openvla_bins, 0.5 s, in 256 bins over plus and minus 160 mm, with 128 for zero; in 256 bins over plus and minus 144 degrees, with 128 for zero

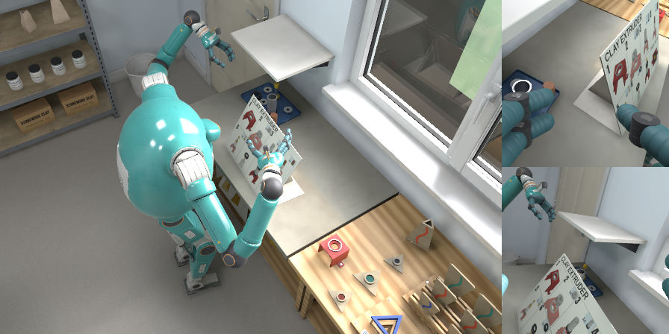R 66 -100 1652, -1 -73 68, 96 -20 -20, 126, tips 0 -75 146, 12 74 147, -12 74 147. L -108 -476 2066, 64 75 18, -52 59 -62, 52, tips 0 35 146, 12 -34 146, -12 -34 146. Base. Camera 1665, 1 -63 -78

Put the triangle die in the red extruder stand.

128 128 128 128 128 128 255 128 128 128 128 128 128 128 128 128 130 119 181 137 105 124 106 128 128 128 128 128 128 128 128 128 128 128 128
